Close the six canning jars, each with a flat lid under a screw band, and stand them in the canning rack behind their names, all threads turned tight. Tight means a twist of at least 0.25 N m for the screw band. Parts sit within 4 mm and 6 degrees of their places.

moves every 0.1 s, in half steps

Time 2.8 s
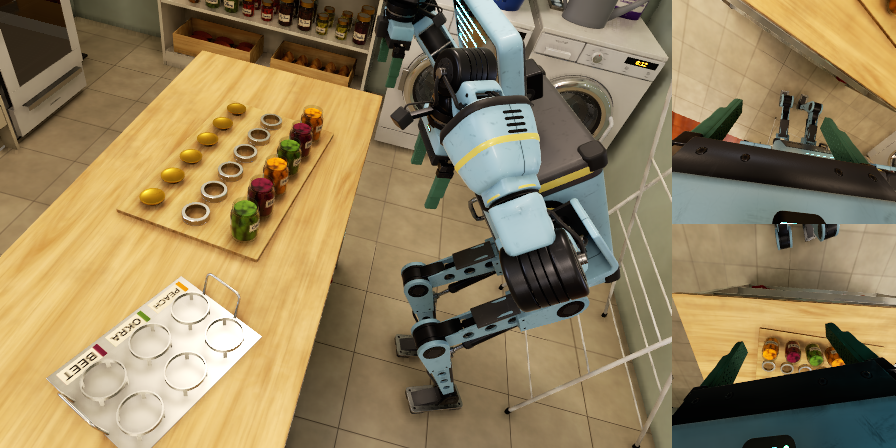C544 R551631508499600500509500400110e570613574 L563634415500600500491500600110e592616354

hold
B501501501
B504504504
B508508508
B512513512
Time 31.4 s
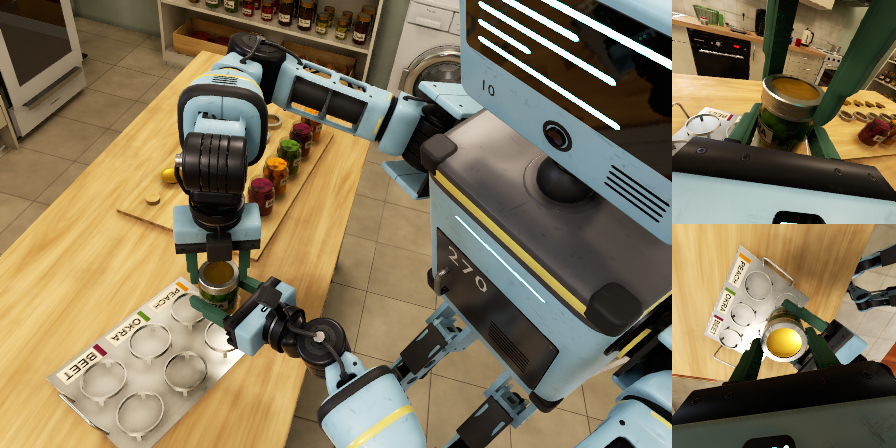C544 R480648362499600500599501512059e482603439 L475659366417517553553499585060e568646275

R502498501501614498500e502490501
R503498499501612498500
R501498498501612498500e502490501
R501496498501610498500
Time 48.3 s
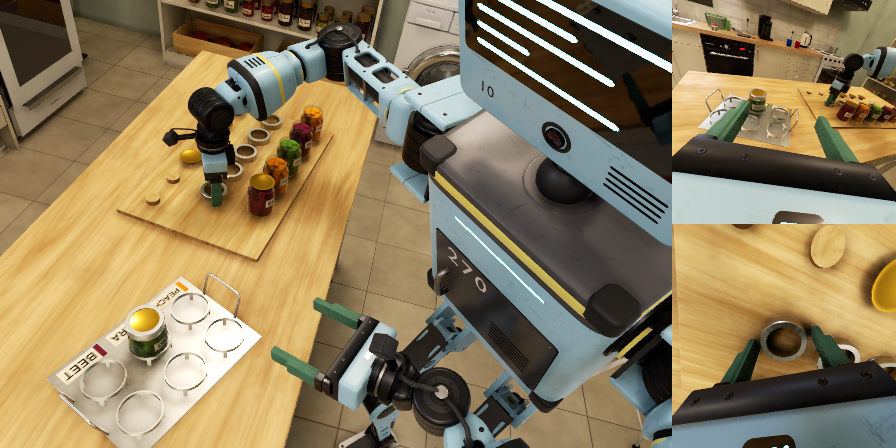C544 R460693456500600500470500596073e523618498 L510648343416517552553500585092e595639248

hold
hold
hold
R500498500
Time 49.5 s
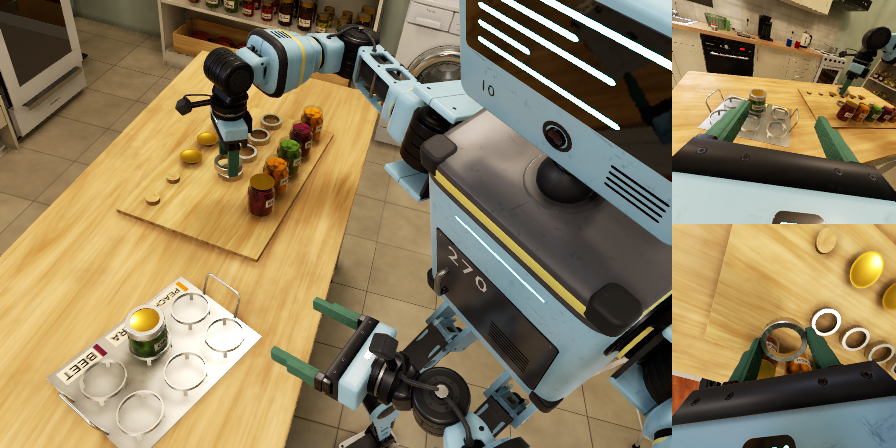C544 R470668454499600500459499591059e531618502 L510647344416517552553500585092e594638248

R584476479499488497500
R580494481499488497500
R566502484498490499500
R551506486498490499500
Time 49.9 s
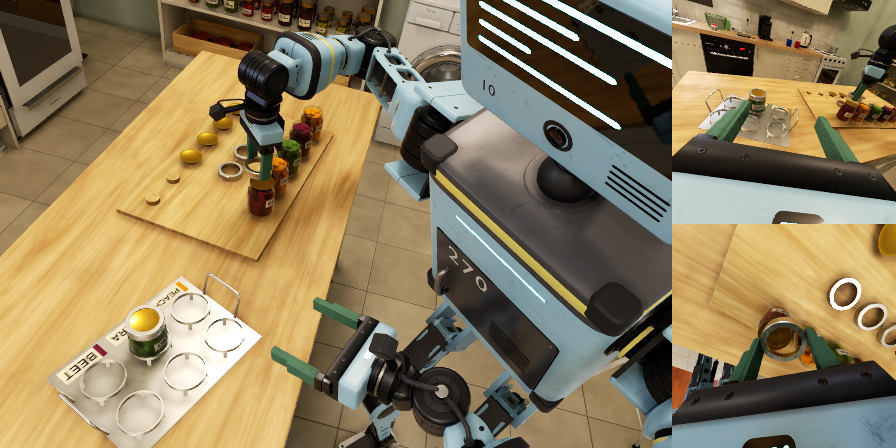C544 R486667451499600500451500587059e540619506 L510648344416517552553500585092e595638248

R533504491499492497500
R519502496501494498500
R508500498500496500500
R503500499
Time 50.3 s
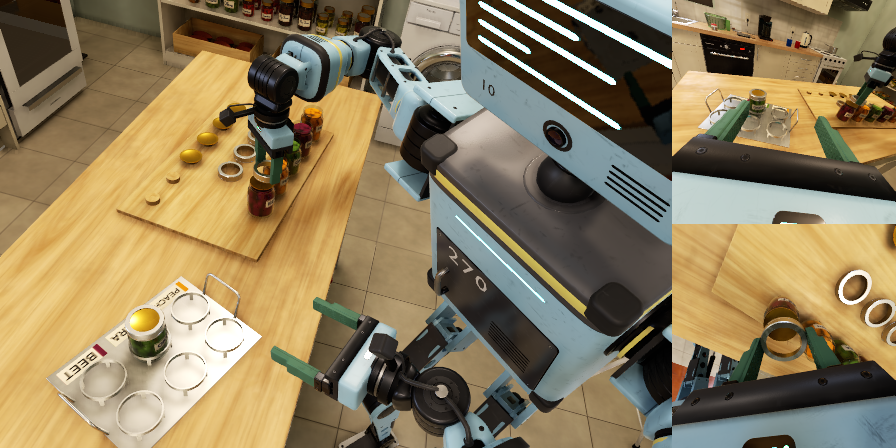C544 R490667450500600500447500585059e543619506 L510648344416517552553500585092e595638248

hold
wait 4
R496504495
R489506491
R488510492
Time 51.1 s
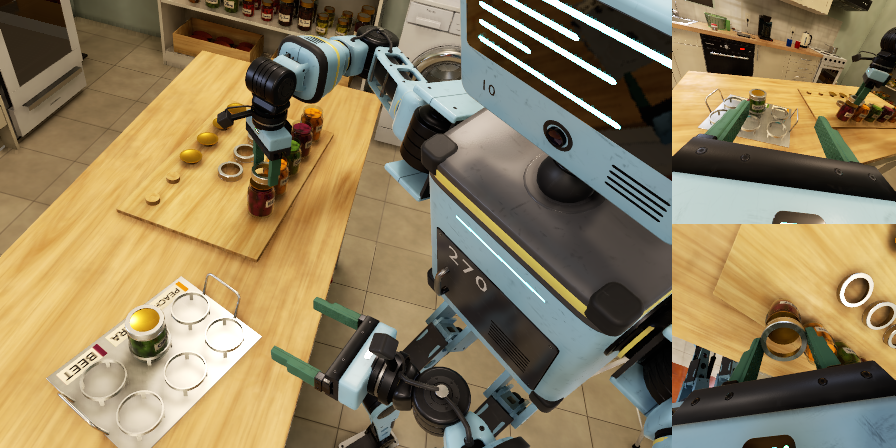C544 R489668449500600500448500585059e541619506 L510648344416517552553500585092e595638248

R492514494
R497514498
R500514500
R500516500
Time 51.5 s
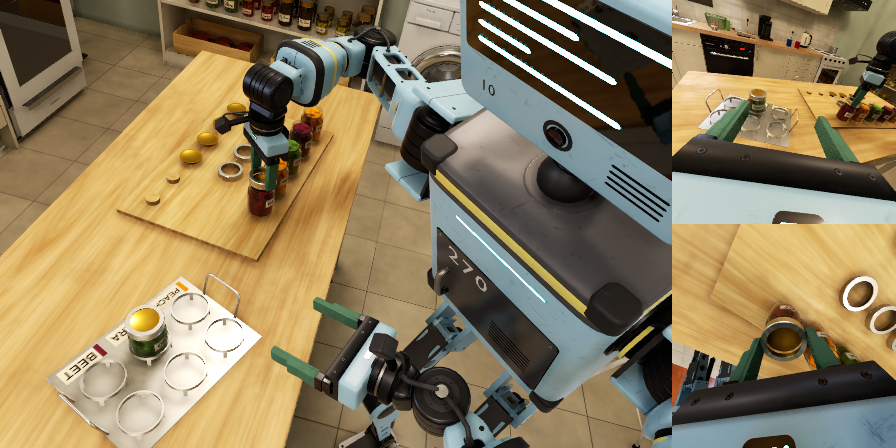C544 R488671448500600500448500585059e540619506 L510648344416517552553500585092e595638248

R500516500
R500512500
R500510500
Re500508500
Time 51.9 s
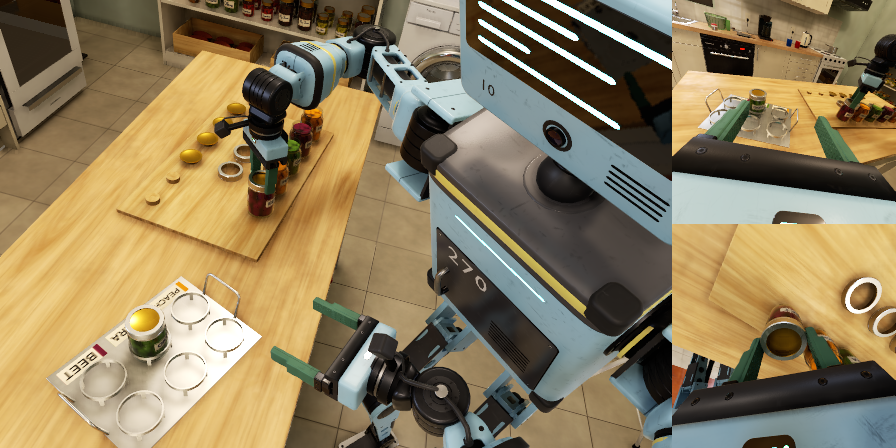C544 R487673448500600500447500585059e540618506 L510648344416517552553500585092e595638248

hold
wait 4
R502502501
hold
hold
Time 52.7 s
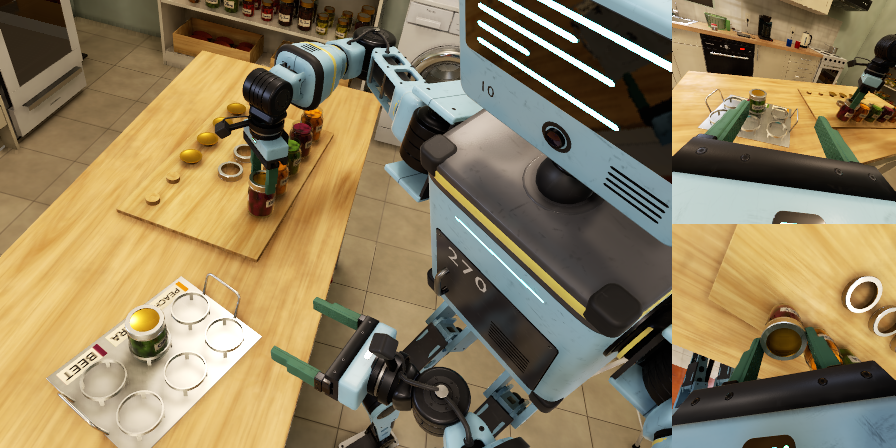C544 R488673448500600500448500585059e540619506 L510648344416517552553500585092e594638248

hold
R500506500
R500510500500506500500
R499512502500532500500
R501512503500562500500
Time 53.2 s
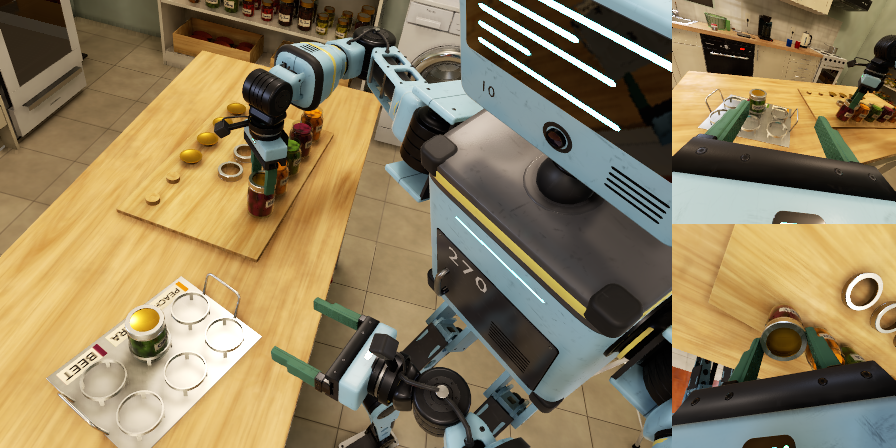C544 R487673448500600500456500590059e540619506 L510648343416517552553500585092e594638248

R502512501500586500500e501504498
R503512502501602498500e502504501
R503512502501608498500e502502501
R503512502501610498500
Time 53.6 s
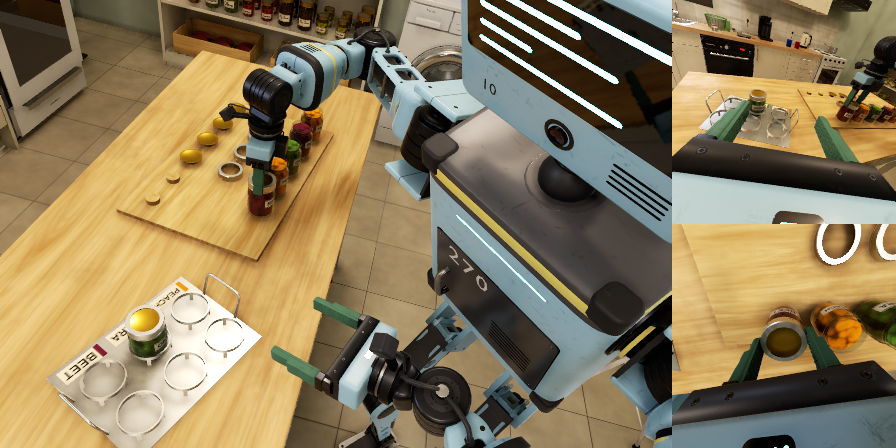C544 R487674448499600499524501597059e541619506 L510647344416517552553500585092e595638248

R502512501502610497500e497504498
R502512501502610497500e499506502
R503512502501610498500e502504501
R502512501501610498500e500498500
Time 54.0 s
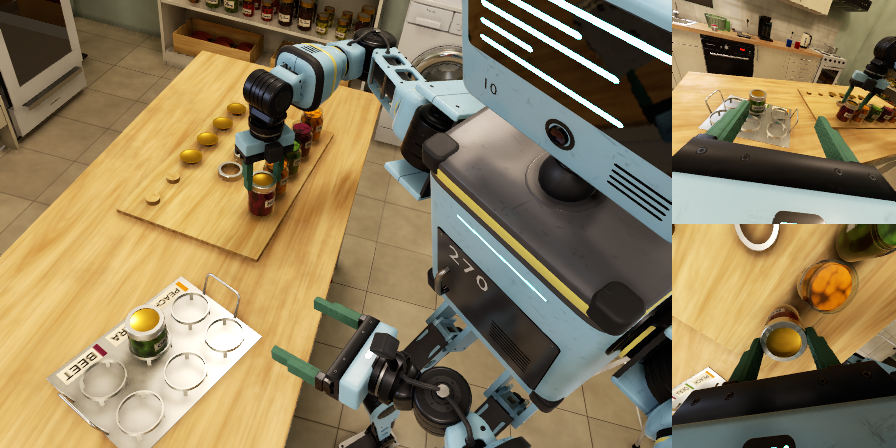C544 R487674448499600500587501550059e541620506 L510647344416517552553500585092e595637248

R502512501502610497500e497504498
R502512501501610498500e500500500
R502512501501610498500e498500499
R502512501499610497500e498500499
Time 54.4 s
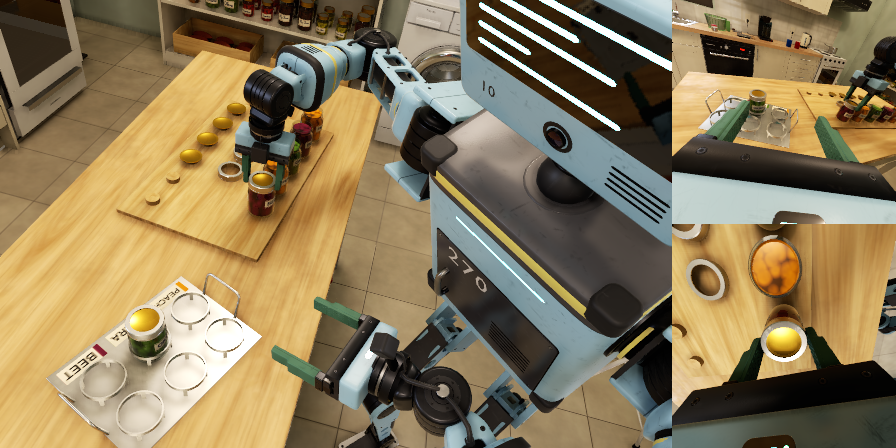C544 R487674448499600500596501471059e540620506 L510647344416517552553500585092e594638248

R502512501499610497500e500500500
R502512501499610497500e500498500
R502512501499610497500e500500500
R503512499499610497500e500502500
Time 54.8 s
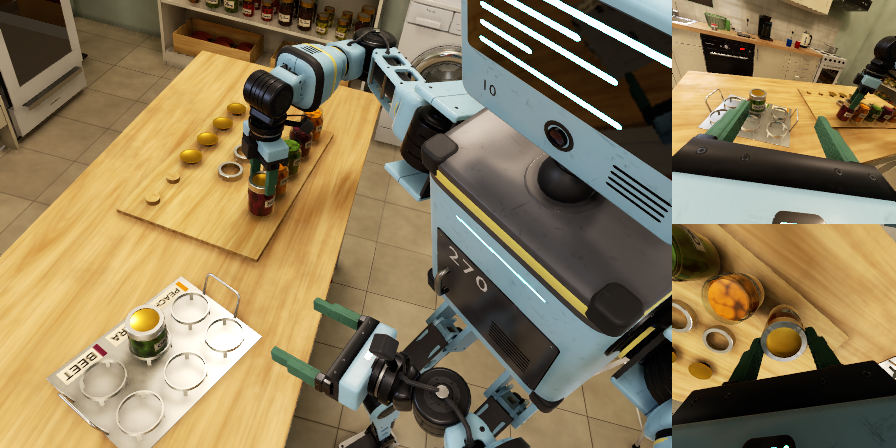C544 R487674448499600500554501416059e540620506 L510648343416517552553500585092e595638248

R503512499499610497500e500502500
R503512499499608497500e500502500
R502512501499610497500e502502501
R502512501499610497500e502500501
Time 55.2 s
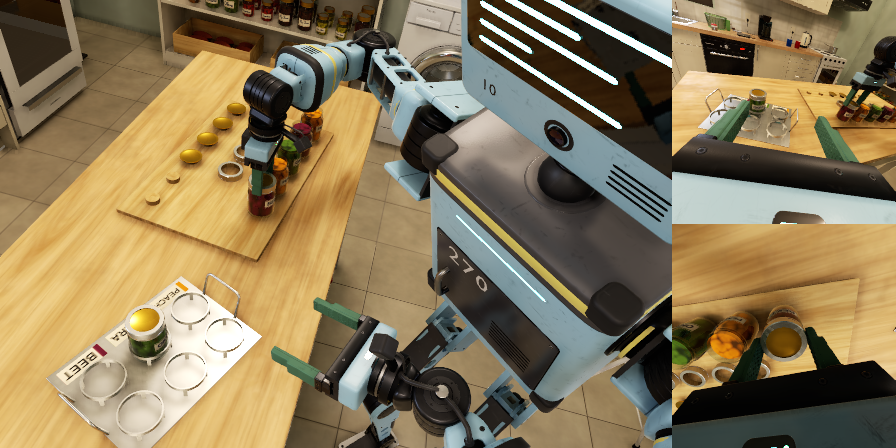C544 R487674448499600500477500403059e540620506 L510648343416517552553500585092e595638248

R503512499501610498500e498502499
R503512499501608498500e500504500
R503512499499596497500e500502500
R503512499499578497500
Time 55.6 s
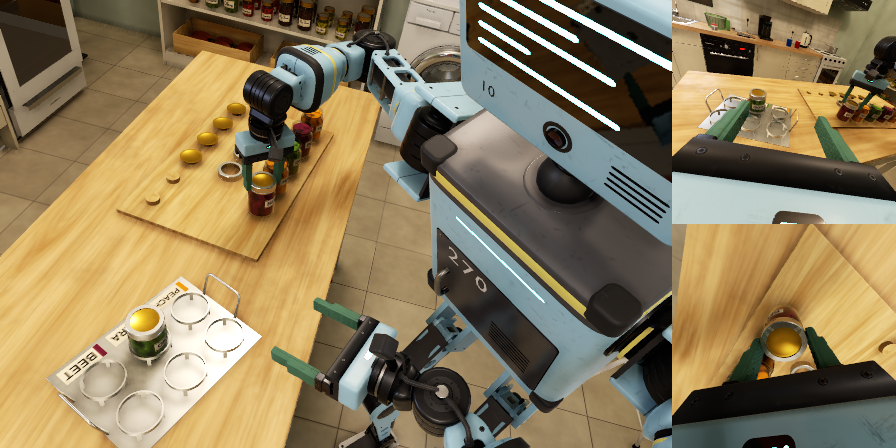C544 R487674448499600500411499455059e540621506 L510648344416517552553500585092e594638248

R503512499501546498500
R503512499501518498500
hold
hold
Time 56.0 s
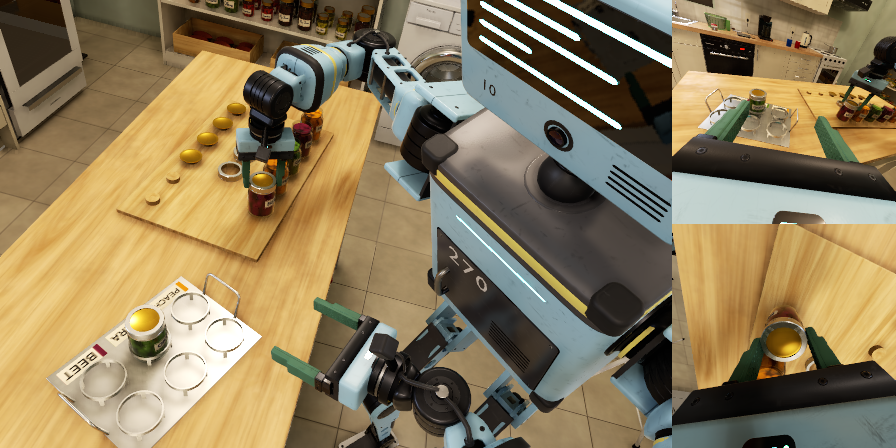C544 R487674448499600500403499474059e540620506 L510648343416517552553500585092e595638248

R502506501499478497500
R501500498499452497500e499504502
R502490494499424497500
R500480486498402499500e488500497
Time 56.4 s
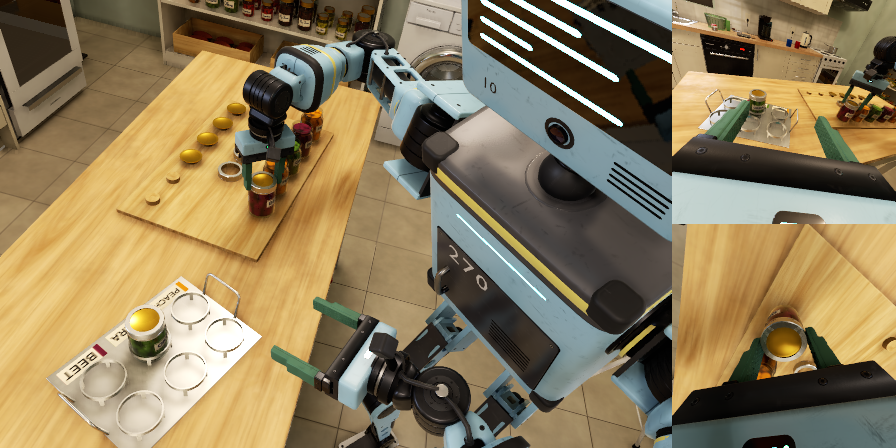C544 R488674448500600500412500452059e540621506 L510647344416517552553500585092e595638248

R497478472500394500500e472500491
R496476456499394502500e460500488
R495472443499394502500e448492480
R494472433498394499500e434486473
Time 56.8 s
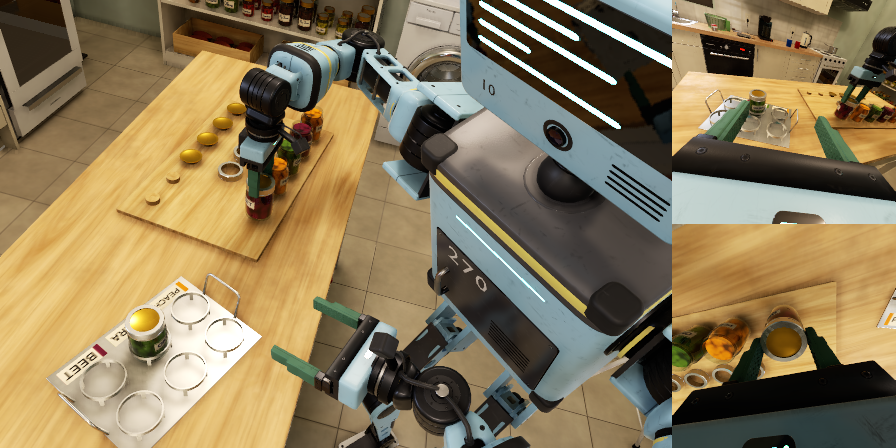C544 R487669439499600500481500402059e532620503 L510647344416517552553500585092e594638248

R494476426500392500500e425488464
R491472424499392502500
R494474423500394500500
R494474423498394499500
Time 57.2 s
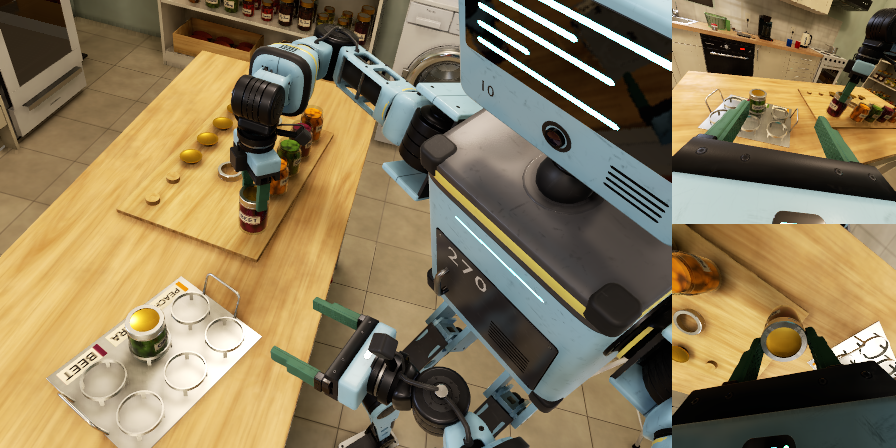C544 R486663423500600500557500418059e516617494 L510648344416517552553500585092e594638248

R492476422498394499500
R492476422500394500500
R492476422499394502500e437480436
R494476423497394501500e446478437
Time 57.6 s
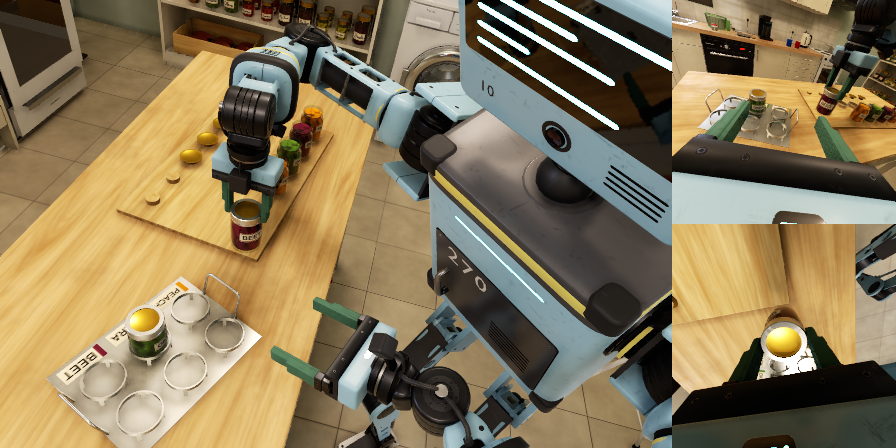C544 R484658406500600500599500484059e501613481 L510648344416517552553500585092e594638248

R492476425498394499500e450476435
R492478422500392500500 L499500502
R492478422499392502500 L491504506
R492478422498394499500 L482508512
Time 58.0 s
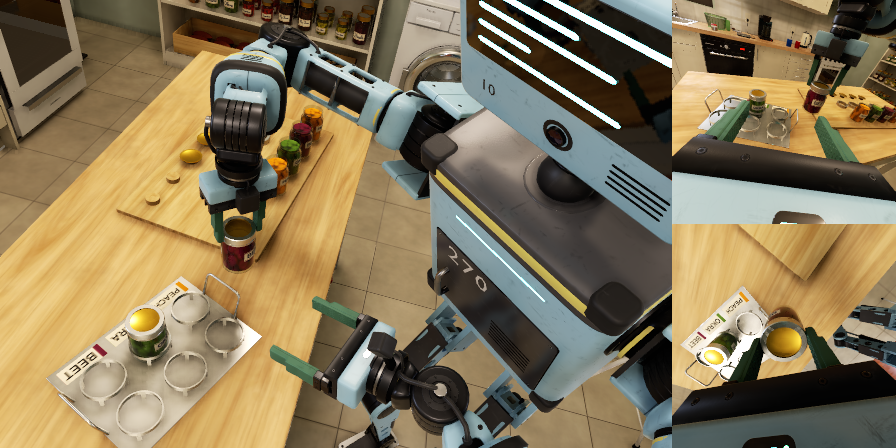C544 R483654389500600500580500560059e491609466 L509648344416517552553500585092e594638249

R492478422498394499500e465488426 L463512523
R492478422497394501500e471484425 L445516535
R493480428497394501500e477484427 L432522544
R494482433500392500500e480494436 L426524549
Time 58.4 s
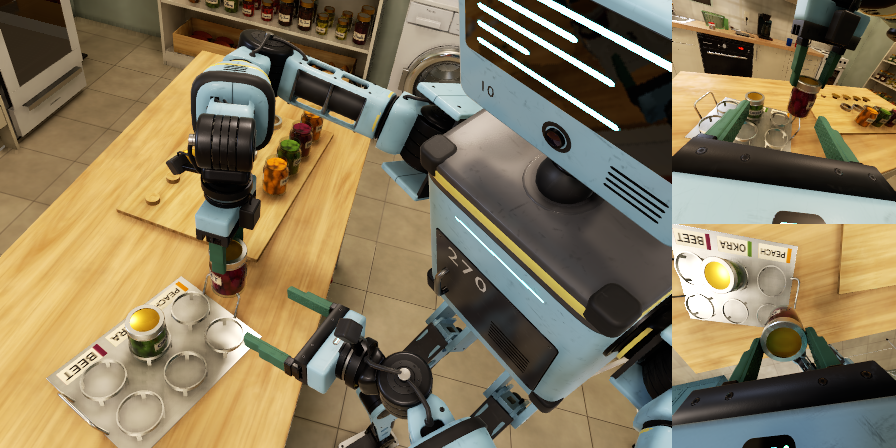C544 R481649373500600500514500599059e484606450 L498651351416517552553500585092e584642256

R496488445500392500500e485500447 L424524552
R496492456498396499500e490502457 L423526550
R497494472497416501500e496498478 L430522547
R498500484497440501500 L439520541
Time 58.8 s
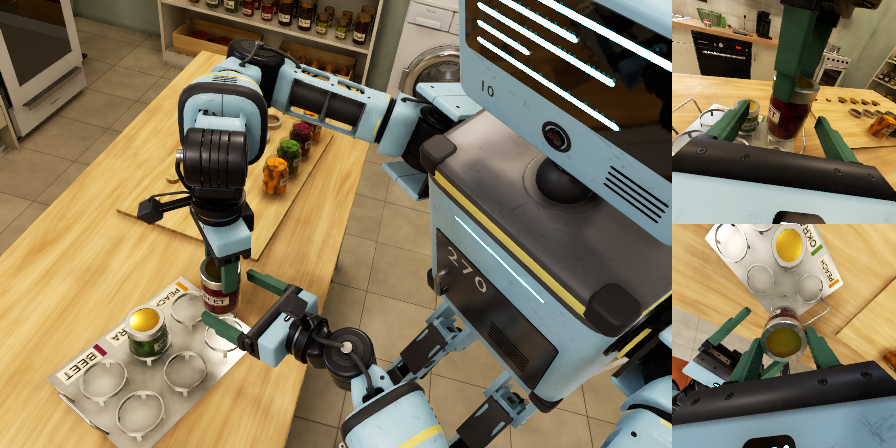C544 R481648363500600500444500583059e482606440 L482656361416517552553500585092e571645269

R500500493500468500500 L457514529
R499498497500488500500 L474508517
L488504507
hold
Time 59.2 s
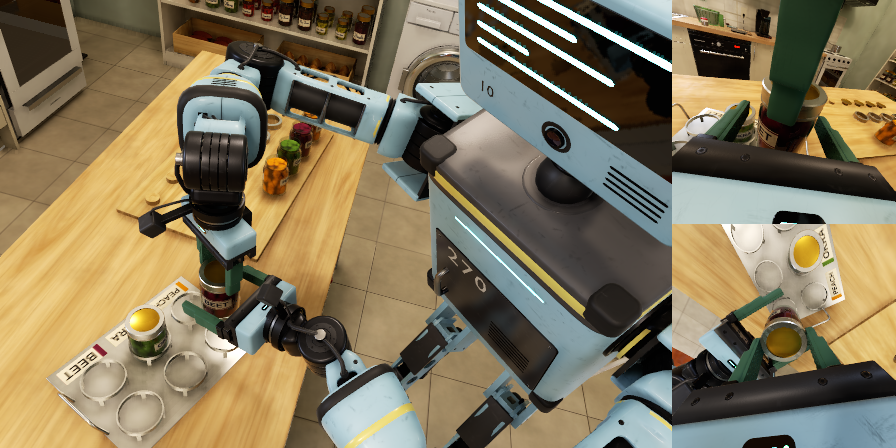C544 R481648362500600500432500573059e482607439 L475659366416517552553500585092e567646276

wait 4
L501500498
hold
hold
hold
L503500499500500500479
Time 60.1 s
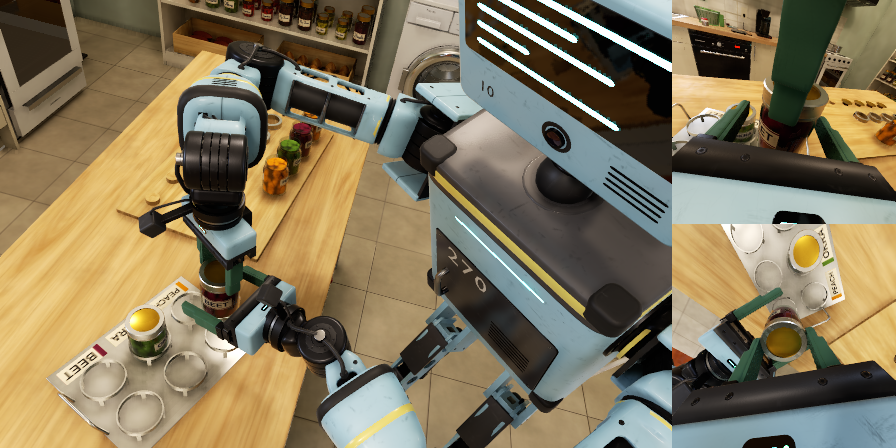C544 R481648362500600500432500574059e482607439 L475659366416517552553500585092e567646275

L503500499500500500462
L501500498
hold
hold
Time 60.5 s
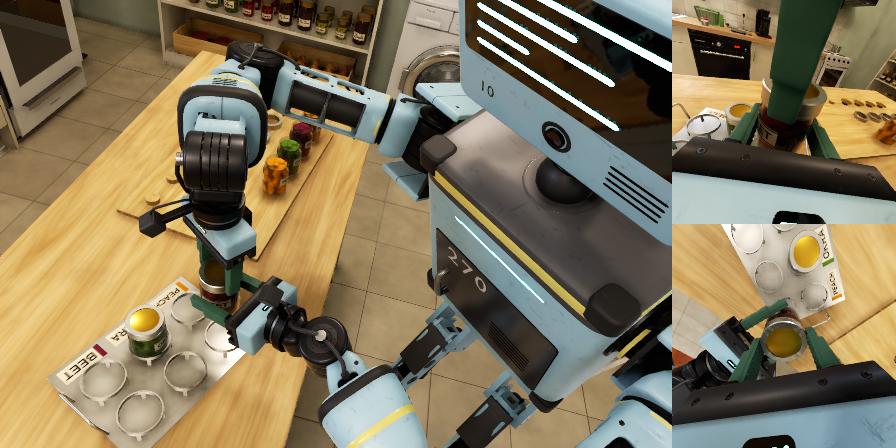C544 R481648362500600500432500574059e482607439 L476659366416517552553500585059e568646275

R502498501500506500500
R502498501503532499500
R502498501503564499500
R500498500502590501500e501492498
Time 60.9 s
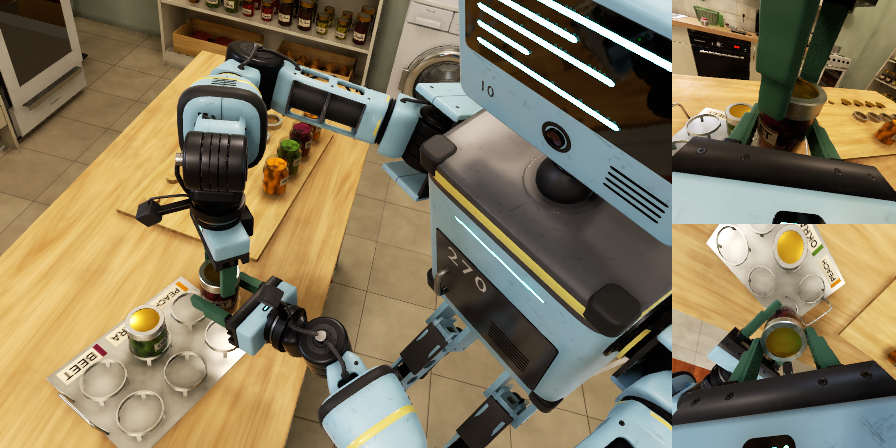C544 R481648362500600500459500591059e482607439 L476659366416517552553500585059e568646275

R500498500502606501500
R502498501502612501500e502488501
R502500501503612499500
R502498501502612501500
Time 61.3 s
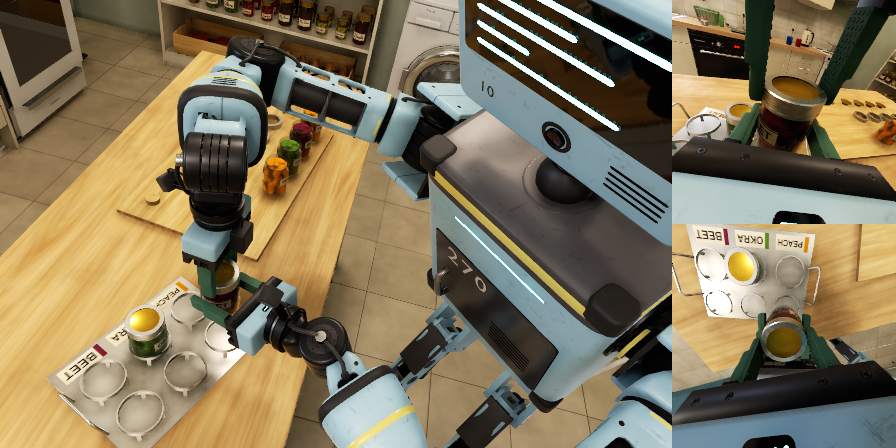C544 R481648362500600500539500592059e482605439 L476659366416517552553500585059e568647275

R500498500502614501500e502490501
R500498500500614500500
R500498500501612498500e503484499
R502498501503612499500
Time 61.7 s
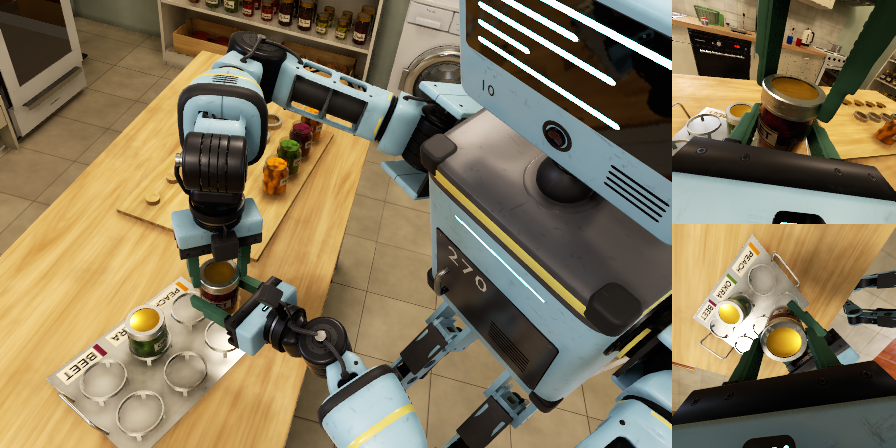C544 R480648362500600500595500532059e482603439 L475659366416517552553500585059e568646275

R502498501503612499500
R502498501502612501500
R499498502500614500500e502490504
R499498502501614498500
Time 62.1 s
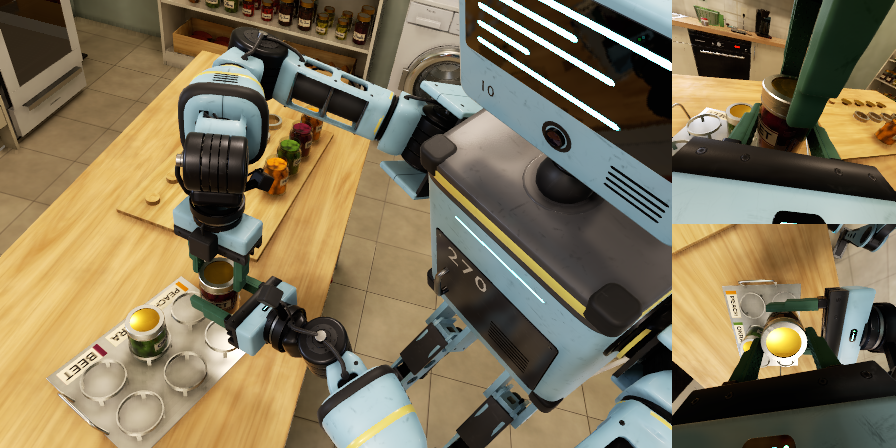C544 R480648362500600500587500451059e483601439 L475659366416517552553500585059e568646275

R501498503501612498500e503486499
R502496501502598501500 L501500498
R500498500502580501500
R500498500500552500500
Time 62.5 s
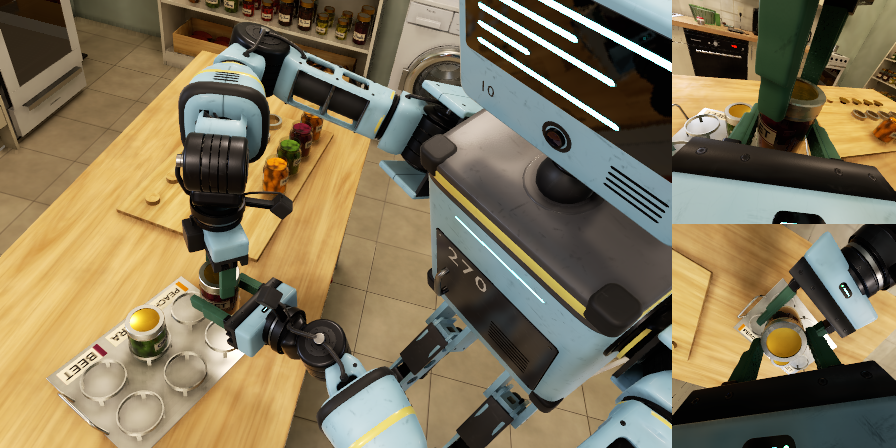C544 R481648362500600500541500409060e483599439 L476659365417517554554500584059e568646275

hold
hold
R500498500500504500500
R498498499 L500500500500496500515
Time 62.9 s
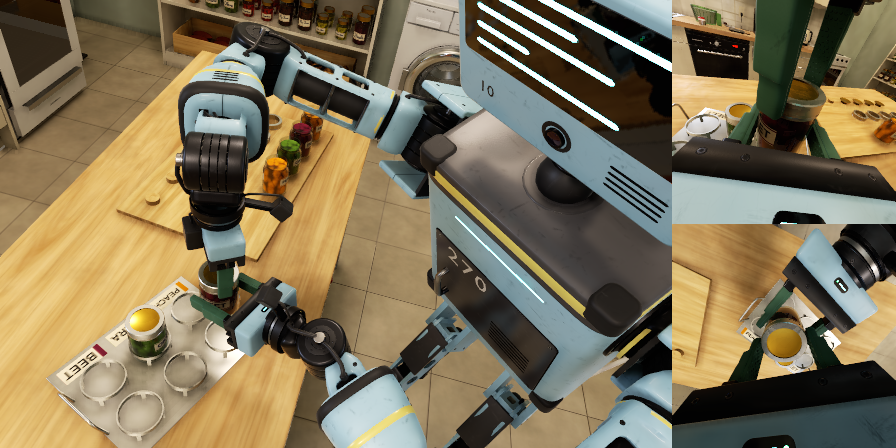C544 R481648362500600500537500407059e483599440 L475659366417517553554500584059e568646275

hold
hold
hold
R502498501500496500500 L504498498500500500518
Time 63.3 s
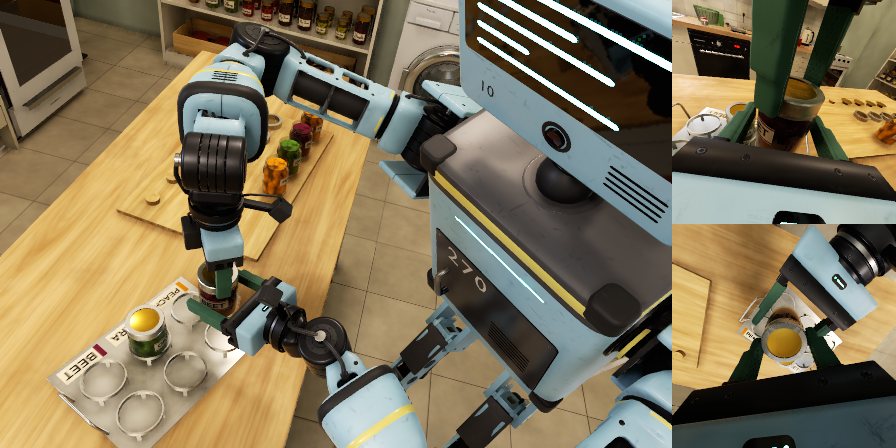C544 R480648362500600500536500407059e483599440 L476659366417517552553500585081e568646275

R502498501500478500500 L513494492500500500500
R500498500500454500500 L527490482
R500498500500426500500e498502499 L551484467e533490455
R499498497500410500500 L573476453e548484436
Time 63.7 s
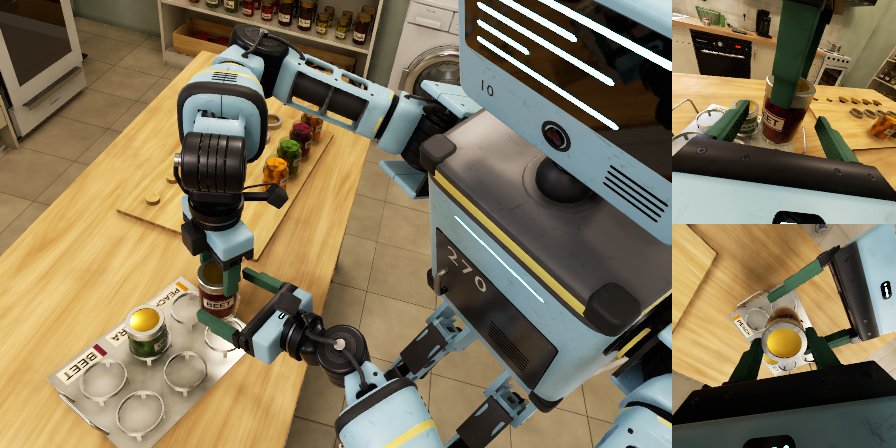C544 R480648362500600500570500429059e483600440 L484656360416517552553500585092e571645269

R491492492500422500500 L586472444e561482428
R477490484500442500500 L592472441e570482429
R451488472498440499500 L589470442e573478434
R427494458500426500500 L581474448e571478441
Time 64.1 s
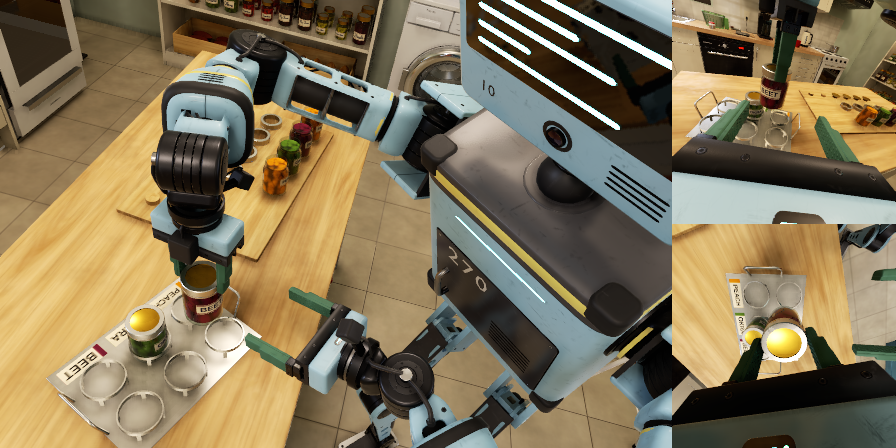C544 R473647357500600500596500472059e482601436 L503650348416517552553500585092e586641254

R411502450500420500500 L559482462e556482460
R404508445499422502500 L538488475e538488475
R406516446499422502500 L518494488e518494488
R409526449499424502500 Le505500496
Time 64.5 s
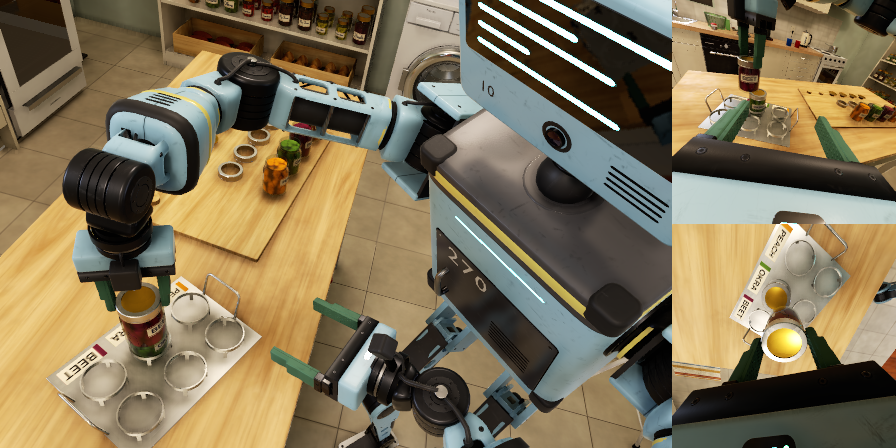C544 R453650346501600501595499530059e481603420 L510648343416518552553500585092e594638248

R419536453499422502500
R429546459499420502500 L500498500
R450554471499418502500
R472552484499418502500e506524466
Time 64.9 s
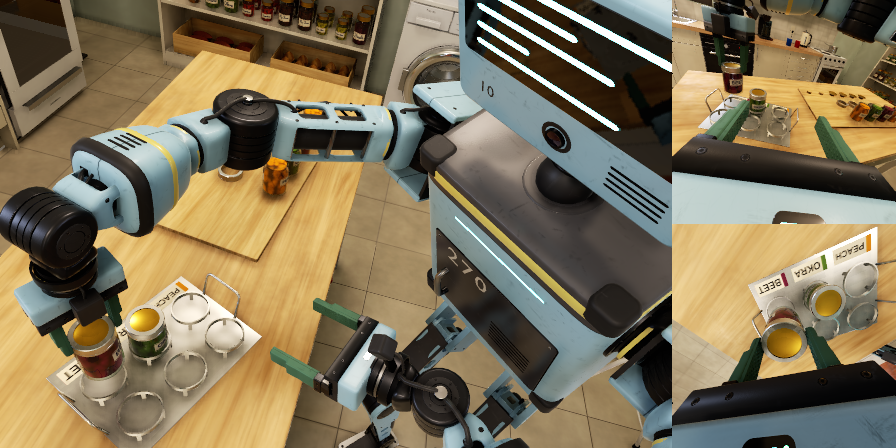C544 R440660338500600500562499578059e483609403 L510648343416517552553500585092e595638248

R487540494499428502500e502516487
R496524499499446502500e498510496
R500510500500468500500
R500502500
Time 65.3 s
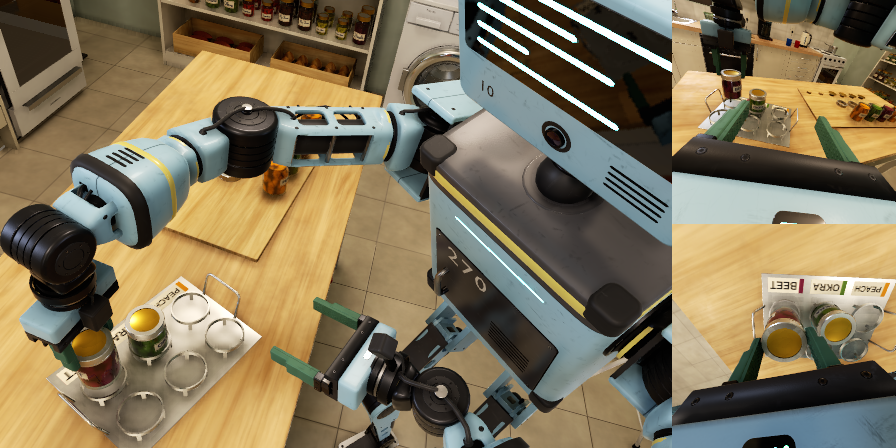C544 R439665338500600500533500594059e483612402 L510648344417517552553500585092e594638248

R500500500500498500500
hold
R500498500
hold
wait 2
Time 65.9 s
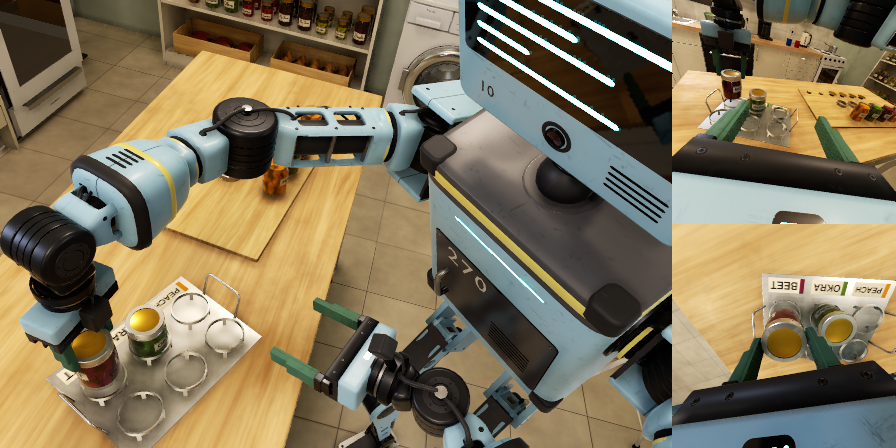C544 R439666338500600500532500595059e483612402 L510648343417517552553500585092e595638248

R502508501
R502516501
R499522502
R499520502
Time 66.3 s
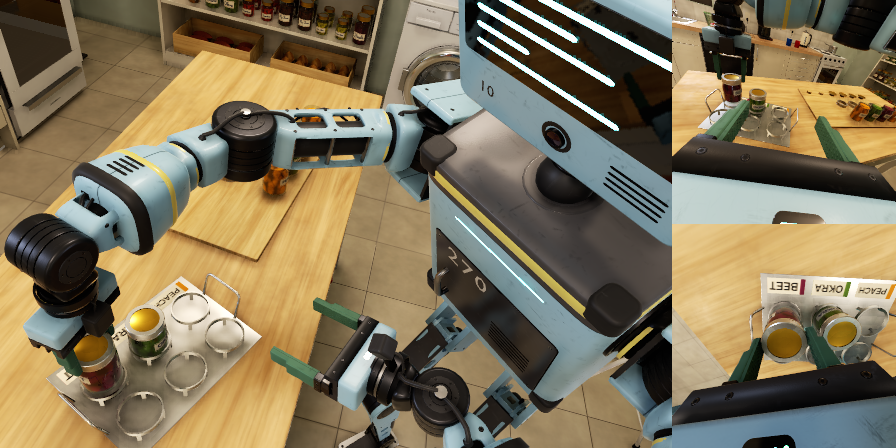C544 R439669338500600500532500595059e483614402 L510648343417517552553500585092e595638248

R500524500
R500524500
R500524500
R500522500
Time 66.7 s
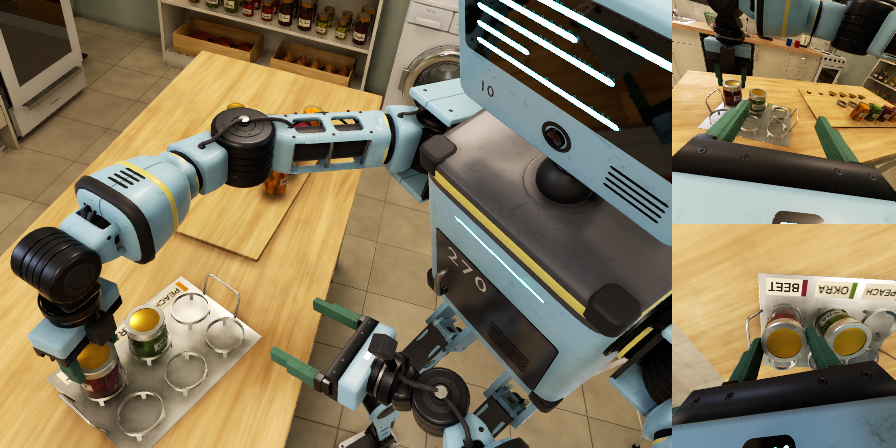C544 R439674338500600500532500595059e483617402 L510648343417517552553500585092e595638248

R502518501
R502512501
R500504500
hold
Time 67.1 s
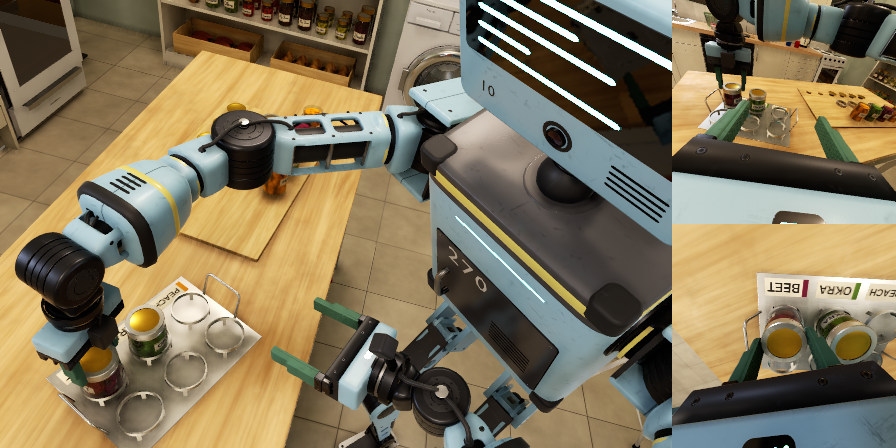C544 R439677338499600500532500595059e483618402 L510648344417517552553500585092e595638248

L500500500
hold
R500506500500500500510
R500506500500500500509
hold
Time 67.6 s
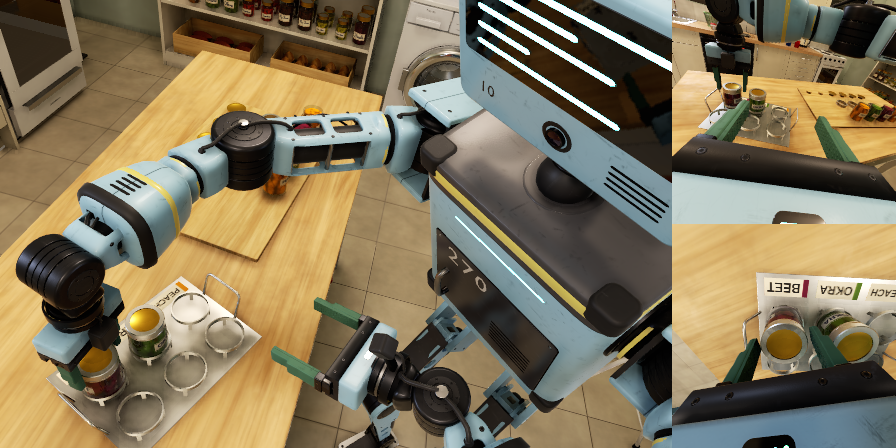C544 R439678338500600500532500595069e483619402 L510648344417517552553500585092e595638248

hold
R501496498
R500484500
R501472503
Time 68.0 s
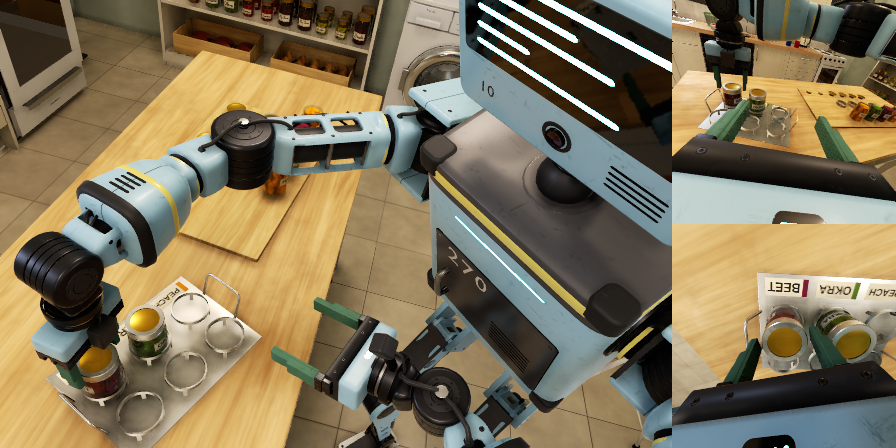C544 R439676338499600500532500595068e483618402 L510648344417517552553500585092e595638248

R500466514500498500500
R500466532e492476538
R501476566501498498500e488478576
R504486599501496498500
